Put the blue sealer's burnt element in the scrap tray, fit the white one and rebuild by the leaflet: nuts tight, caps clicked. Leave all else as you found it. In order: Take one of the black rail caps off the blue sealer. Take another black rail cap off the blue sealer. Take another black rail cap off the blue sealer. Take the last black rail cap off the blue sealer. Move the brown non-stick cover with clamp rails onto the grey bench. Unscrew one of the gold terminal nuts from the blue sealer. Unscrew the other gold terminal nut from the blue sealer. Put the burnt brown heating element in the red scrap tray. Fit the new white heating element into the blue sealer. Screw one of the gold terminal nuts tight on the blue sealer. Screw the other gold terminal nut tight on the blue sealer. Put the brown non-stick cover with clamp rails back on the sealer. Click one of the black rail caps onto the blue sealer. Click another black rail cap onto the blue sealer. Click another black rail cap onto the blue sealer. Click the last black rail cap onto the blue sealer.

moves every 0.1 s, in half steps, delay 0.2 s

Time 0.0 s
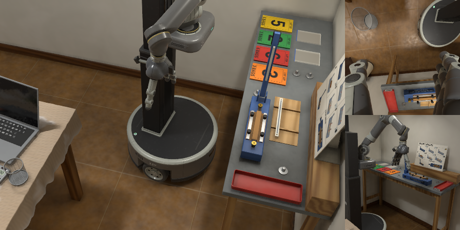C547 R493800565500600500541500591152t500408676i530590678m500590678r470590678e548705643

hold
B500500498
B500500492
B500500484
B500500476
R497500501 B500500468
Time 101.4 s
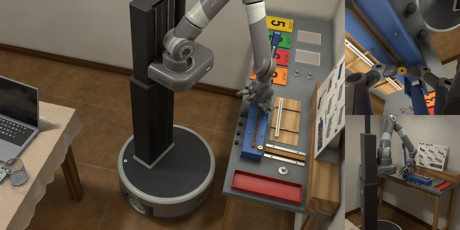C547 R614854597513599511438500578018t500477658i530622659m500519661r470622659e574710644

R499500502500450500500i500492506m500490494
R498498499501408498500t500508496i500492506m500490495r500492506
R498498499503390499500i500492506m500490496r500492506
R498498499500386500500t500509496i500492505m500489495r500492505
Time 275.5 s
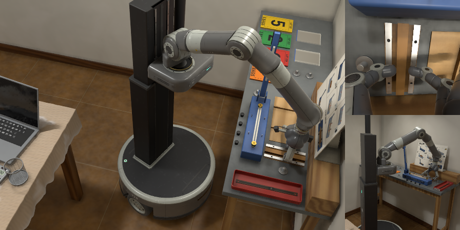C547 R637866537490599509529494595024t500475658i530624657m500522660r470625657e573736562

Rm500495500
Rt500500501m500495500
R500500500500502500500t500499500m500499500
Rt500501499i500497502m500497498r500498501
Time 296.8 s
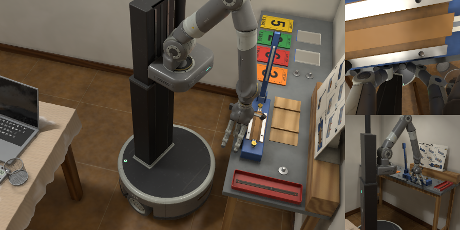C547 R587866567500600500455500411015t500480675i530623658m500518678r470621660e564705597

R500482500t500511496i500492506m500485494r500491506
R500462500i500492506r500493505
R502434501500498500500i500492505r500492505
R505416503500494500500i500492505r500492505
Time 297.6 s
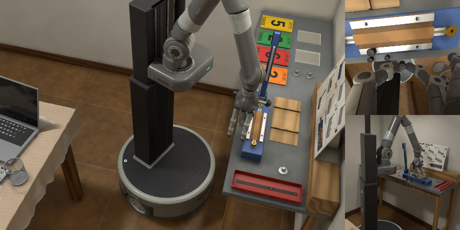C547 R591846569501600500463500407012t500481675i530604672m500516677r470604672e551696608

R597500537502464501500i500495502r500497501
R590506535500470500500i500496502r500497501
R560518525500482500500
R533528515501494498500r500496501
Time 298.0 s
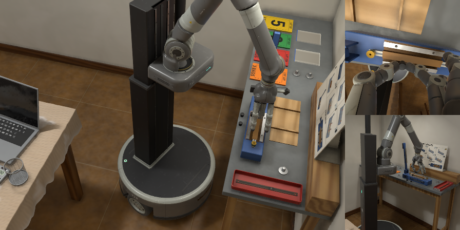C547 R610842577499600500490500401012t500481675i530597675m500516677r470599675e555697612

R514520504
hold
hold
hold
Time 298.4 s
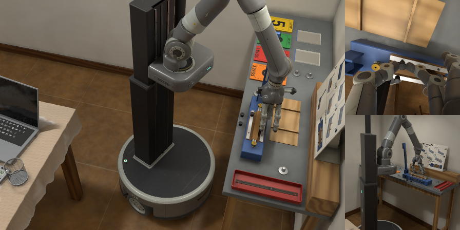C547 R617846579499600500495500400012t500481675i530594677m500516677r470594676e563701612

hold
R500508500t500516493i500502499m500476489r500502500
R498516499t500520491m500470485
R498520499t500521491i500501499m500469485
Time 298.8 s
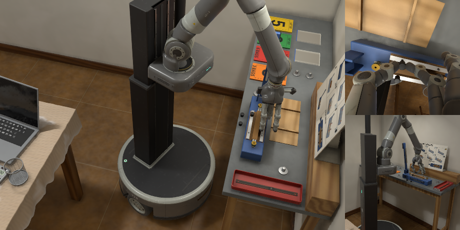C547 R617846579500600500495500400012t500481675i530594677m500516677r470594676e563701611

R500518500m500469484r500499500
Ri500499500
R500502500r500499500
hold
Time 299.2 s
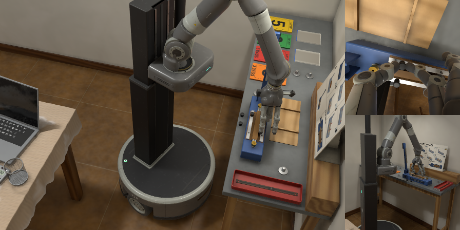C547 R617850579500600500495500400011t500482675i530595676m500516677r470595676e565702610

hold
R500504500
R500508500
R500510500
R500512500
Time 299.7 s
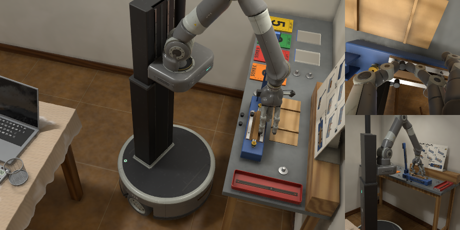C547 R617850579500600500495500400011t500482675i530594676m500516677r470595676e566702610

R500510500
hold
R500506500
R500500500
R500498500
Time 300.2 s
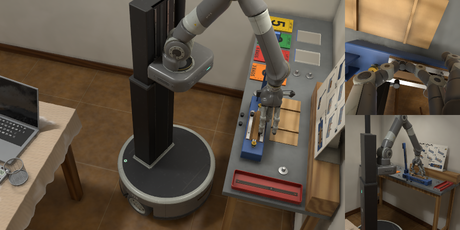C547 R617850579500600500495500400011t500482675i530594676m500516677r470595676e566703610

R500496500
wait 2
R500496500500498500500t500511496m500484494
Rt500500499m500499500
Rt500499500m500501500
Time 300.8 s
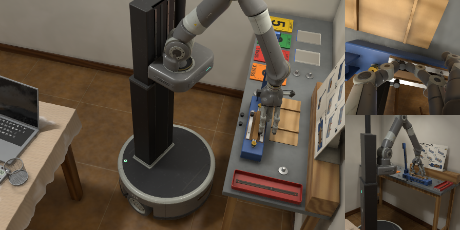C547 R617850579500600500495500400011t500481675i530594676m500516677r470595676e565702610

R500498500t500498500m500502500
Rt500497500m500503499
Rt500496500i500502499m500503500r500502499
Rt500497500i500504498m500503500r500504498
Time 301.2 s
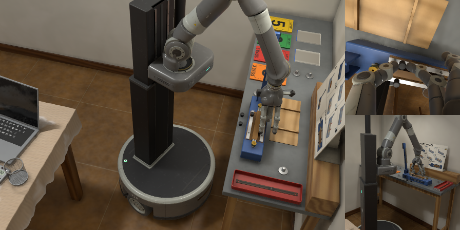C547 R617850579500600500496500400016t500479675i530594676m500519678r470595676e565702611

Rt500497500i500516491m500503500r500515492
R500498500t500497500i500520489m500504500r500517491
R497484501t500497500i500516490r500516490
R490468501500502500500i500512492m500503501r500514490
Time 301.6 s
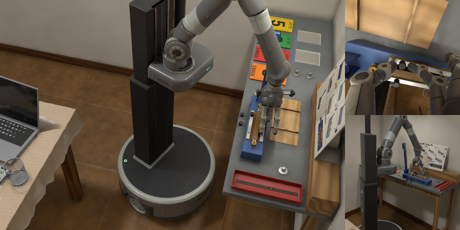C547 R617850579500600500496500400023t500475675i530604671m500522677r470604671e565702610

R463468505500510500500i500510492r500511491
R432478509500520500500i500508494r500508494
R411494509500532500500
R405512510500540500500r500502498
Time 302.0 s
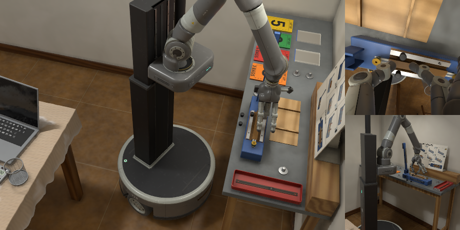C547 R611844580500600500490500400029t500473675i530621660m500525678r470621660e560699612

R421544508502540501500
R445570507501534503500
R472572503499522502500
R490556501500512500500
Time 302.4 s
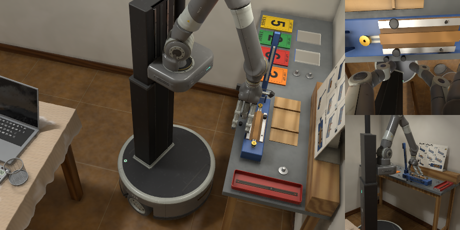C547 R593850582500600500463500407029t500473675i530624657m500526678r470624657e552695613

R496530499500504500500i500500499
hold
Ri500502498
hold
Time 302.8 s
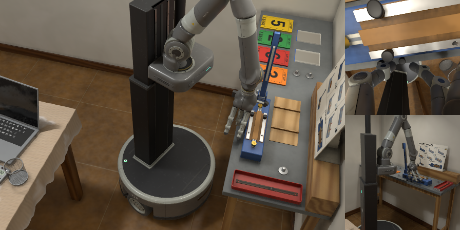C547 R591860582499600500455500411029t500473675i530623659m500526678r470624657e561700609

R500502500
R502512501
R502522501
R500526500
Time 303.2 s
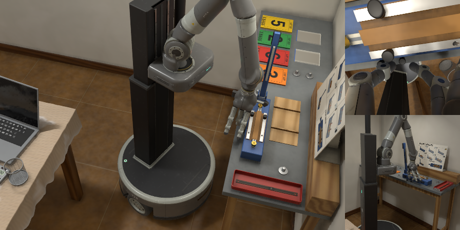C547 R591860582500600500456500410029t500473675i530623659m500526678r470624657e561700609

R500524500t500503501i500502498m500495500
R500514500t500504501
Rt500504500m500494500
Rt500505500i500502498m500494500
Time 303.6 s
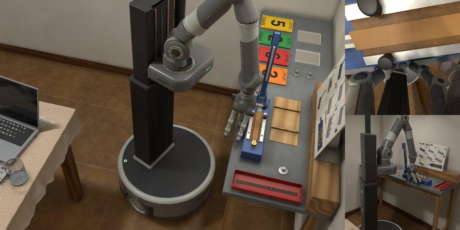C547 R591866582499600500456500410026t500474676i530623659m500523678r470624657e566704606

R500500500500502500500t500506500m500495500
R500500500m500494500
Rt500501499m500498499
Rt500504498i500501499m500491496r500497502
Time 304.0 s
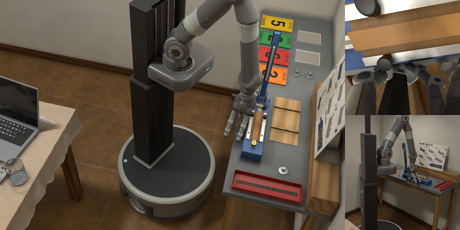C547 R591866582500600500455500411015t500479676i530622660m500518679r470624657e566704606

Rt500509496i500497502m500485493r500494505
Rt500511495i500493505m500482492r500492506
Rt500511496i500493506m500483493r500492506
R500496500i500495503r500492506
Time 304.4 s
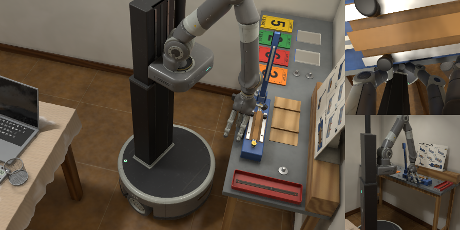C547 R591866582499600500455500411013t500480676i530617663m500516677r470620660e566704606

R500482500i500498501r500492505
R500462500i500497502r500492505
R499436497i500493504r500492505
R501418491
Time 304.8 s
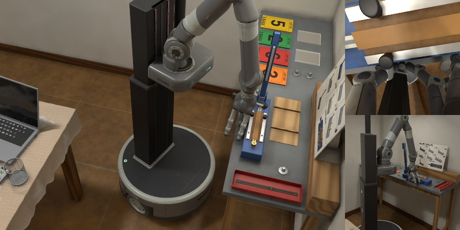C547 R591863582500600500455500411012t500480675i530610669m500516677r470610667e565703607

R507422459r500494504
R514440428i500495502r500493504
R519468405i500495502r500493504
R518490402i500495502r500493504
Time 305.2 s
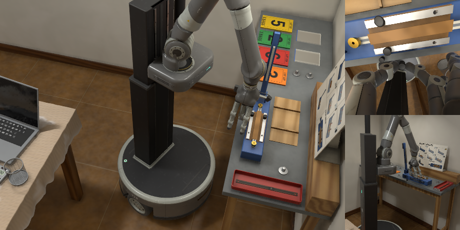C547 R592847576500600500455500411012t500480675i530603673m500516677r470603672e552695613

R514506423i500495502
R508510451
R503506478
R502502494
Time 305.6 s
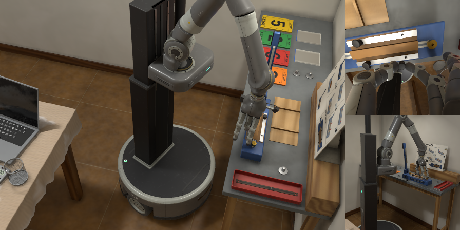C547 R595845558499600500455500411012t500480675i530596675m500516677r470595676e556698606

hold
hold
R500508500t500513495i500501500m500480492r500501499
R498516499498498499500t500520491m500470485r500502499
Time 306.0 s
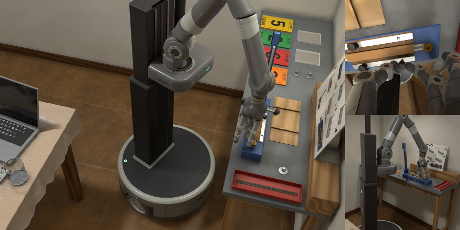C547 R595846556499600500455500411012t500480675i530595676m500516677r470595677e557699604

R498518499t500521491m500468484r500501499
R500516500i500499500
R500510500t500521491r500499500
hold
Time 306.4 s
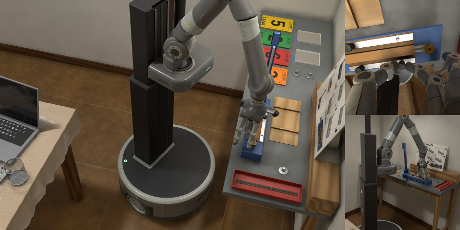C547 R595849556500600499456499410011t500481675i530596676m500515677r470596676e559700603

hold
R500502500
R500506500
R500508500
